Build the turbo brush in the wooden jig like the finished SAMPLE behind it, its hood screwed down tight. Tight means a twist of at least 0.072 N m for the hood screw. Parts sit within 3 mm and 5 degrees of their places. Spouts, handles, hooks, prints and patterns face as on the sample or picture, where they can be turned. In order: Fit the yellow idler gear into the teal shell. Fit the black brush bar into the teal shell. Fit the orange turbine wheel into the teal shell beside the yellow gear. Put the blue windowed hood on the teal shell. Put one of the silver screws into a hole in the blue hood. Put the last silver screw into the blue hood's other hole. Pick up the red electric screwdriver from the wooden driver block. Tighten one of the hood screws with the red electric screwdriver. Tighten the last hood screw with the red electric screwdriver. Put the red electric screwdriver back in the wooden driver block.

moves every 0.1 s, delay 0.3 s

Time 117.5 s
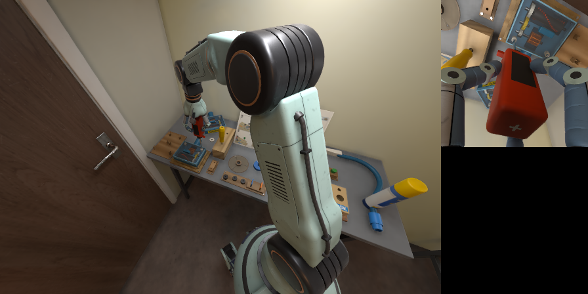C551 R476618376500600501412499548041t500475645i526516646m474516646e519525306

hold
hold
hold
hold
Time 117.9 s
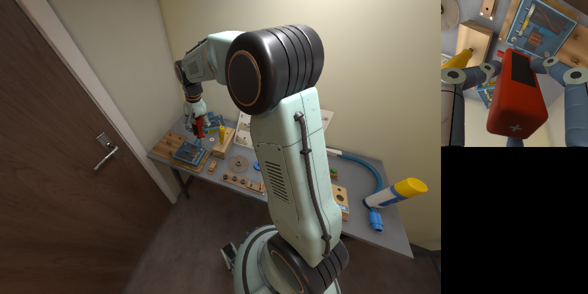C551 R476618376500600501412499548041t500475645i526516646m474517646e519525306

hold
R501505500
hold
Rt500511496i469490486m530490485
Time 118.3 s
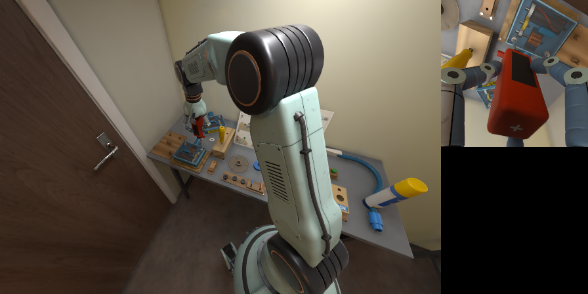C551 R476618376500600501412499548042t500475645i526516646m475517646e519525306

hold
hold
R500505500
hold
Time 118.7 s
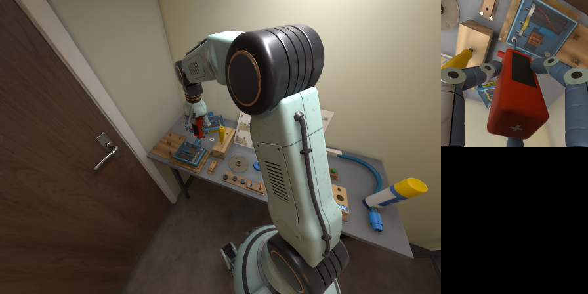C551 R476618376500600501412499548042t500475645i526516646m475517645e519525306

hold
hold
hold
hold
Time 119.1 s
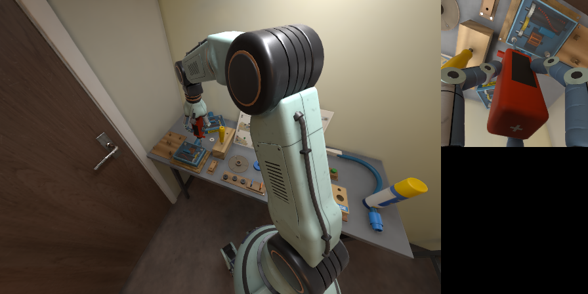C551 R476618376500600501412499548042t500475645i526516646m475517645e519525306

hold
Ri468490485
R500505500
hold
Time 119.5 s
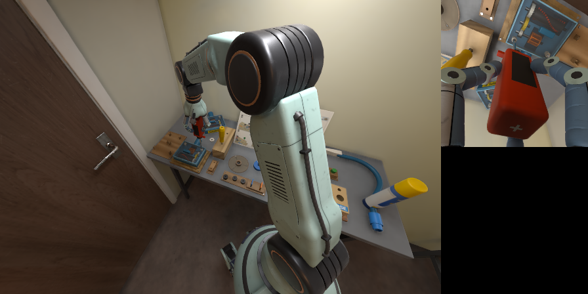C551 R476618376500600501412499548042t500475645i526516646m475517645e519525306

hold
hold
hold
hold
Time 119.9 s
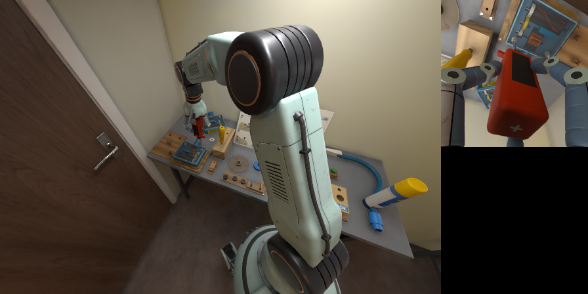C551 R476618376500600501412499548042t500475645i526516646m474517645e519525306

hold
R500505500
hold
Rt500510496i468491485m530489485
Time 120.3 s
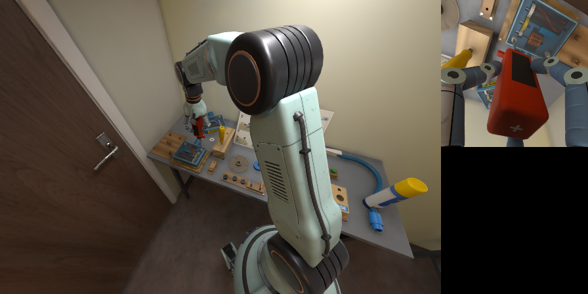C551 R476618376500600501412499548042t500475645i526516646m474517645e519525306

hold
hold
hold
hold
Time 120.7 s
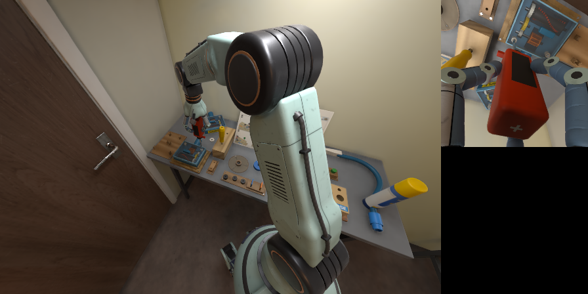C551 R476619376500600501412499548042t500475645i526516646m475517645e519525306

Ri465494485m530485484
hold
Rt501509497i461497484m526481484
Rt501510497i459499484m522479486
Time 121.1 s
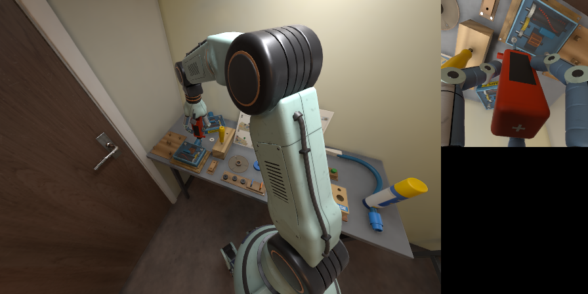C551 R476619376500600501412499547042t500475645i530514646m479521645e519525306

hold
R500503499500501500500t501511496m520478486
R500501499500494500500
R500498500501487500500t501512495i458499483m520478486
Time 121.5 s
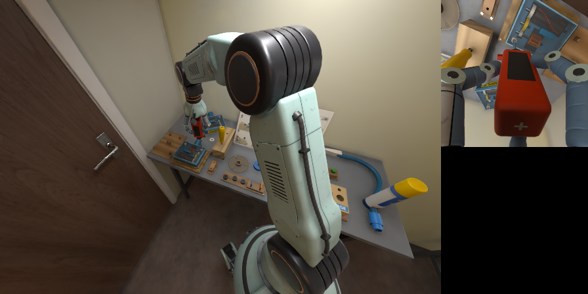C551 R476619376500600500411500546043t500475645i533512646m482522644e519525306

R500498500501483500500t501512495m520479486
R501498500501482500500t501512495i461497483m522480486
R501497500500482500500t501512495i463495483m524482486
R501497500500482500500t501512496i466493484m527484486
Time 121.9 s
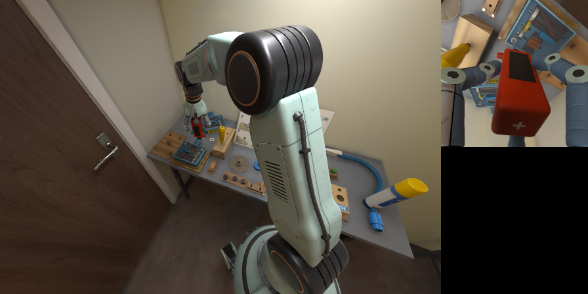C551 R476618375500600500405500532042t500475645i529515647m478519645e519525306

R500497500500482500500t501512496i467490483m529487486
R500497499500481500500t501512496i468487482m532489485
R500497499500481500500
R500498499500481500500t501512495i471486483m534492484
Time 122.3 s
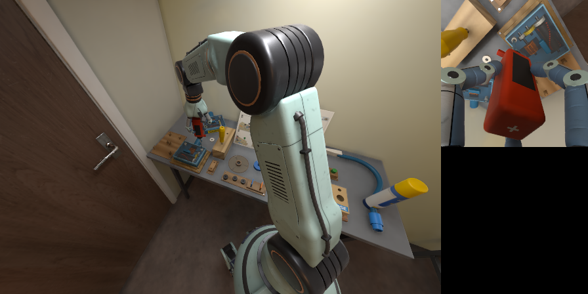C551 R476618375500600500400500504042t500475646i521519646m470512646e519525306

R500498500500481500500t501512495i473486485m534492485
R500498500500483500500t501512495m535493485
R501498500500489500500
hold
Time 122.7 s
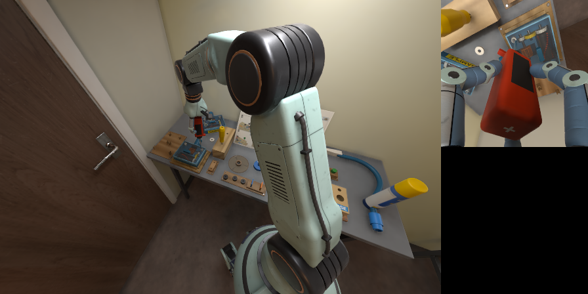C551 R476617375500600500403500475042t500474646i521519645m469512646e519525305

Rt501512495i473486485m535493484
hold
Ri474486486m535494484
hold
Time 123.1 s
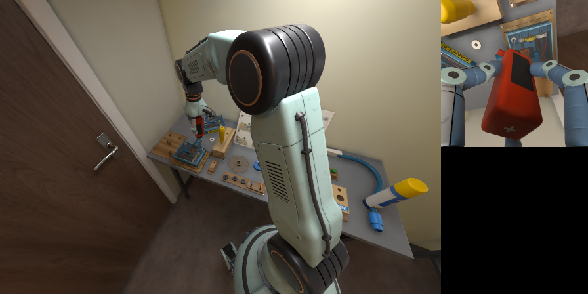C551 R476617375500600500408500462041t500474646i521518646m470513646e519525305

hold
R500493500
R501485502500502500500
R506483507500507500500
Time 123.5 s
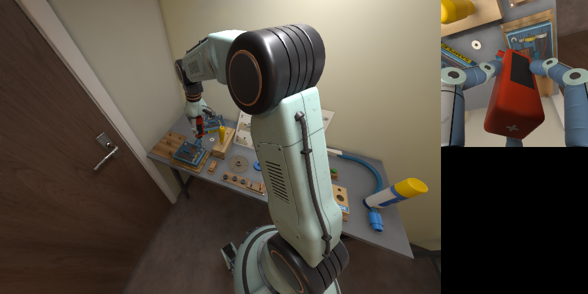C551 R476617375500600500408500462042t500474646i524516646m472515646e519525305

R513488514500512500500
R517494520500516500500
R518497523500519500500
R518499522500519500500
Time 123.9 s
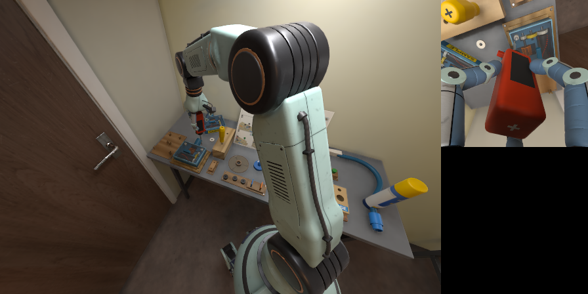C551 R478612378500600500405500468042t500474646i525516646m473516646e520524305

R518499521501519500500
R518499521501519500500
R520499520500519500500
R522499517500518500500
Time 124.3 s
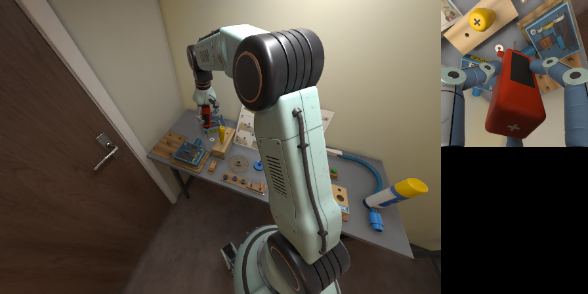C551 R486611387500600500400500495042t500474646i525516646m473516646e522527310

R523499515501518500500
R525499513501519500500
R526499510500519500500i470488484
R527499508500518500500
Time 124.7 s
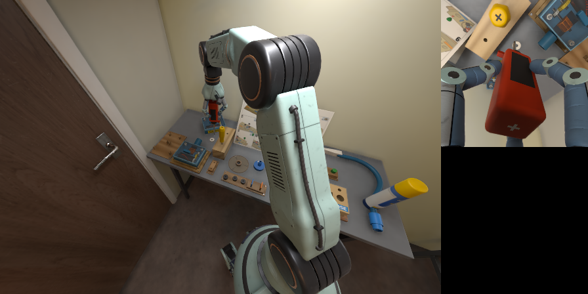C551 R495611395500600500403500524042t500474646i525516646m473516646e525530315

R526499507500516500500
R521498505501513500500
R514498503501509500500
R507499501500505499500
